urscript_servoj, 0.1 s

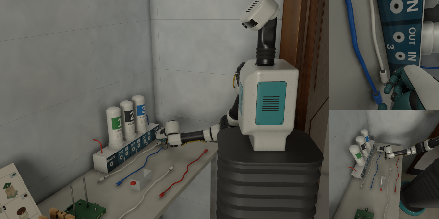R joints 6 27 68 -29 -55 23, 406 -586 837, -27 -64 -72, 92 -39 0, 8, tips 17 30 106, 18 63 107, 6 43 74, -10 40 66, -21 39 60. Torso joints 435. Base. Camera 225 1166 1646, 10 -94 -33, -99 -9 -4
servoj([0.1056, 0.4637, 1.1951, -0.5071, -0.9556, 0.4006])
rq_move(233)
set_thumb([0.017, 0.030, 0.106])
set_index([0.018, 0.063, 0.107])
set_middle([0.006, 0.043, 0.074])
set_ring([-0.010, 0.040, 0.066])
set_little([-0.021, 0.039, 0.060])
set_torso([0.435])
set_base([0.000, 0.000, 0.0000])

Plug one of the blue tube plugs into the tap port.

servoj([0.1154, 0.4495, 1.1380, -0.5406, -0.9132, 0.4333])
set_index([0.018, 0.064, 0.107])
set_ring([-0.010, 0.040, 0.065])
set_base([0.000, 0.000, 0.0005])
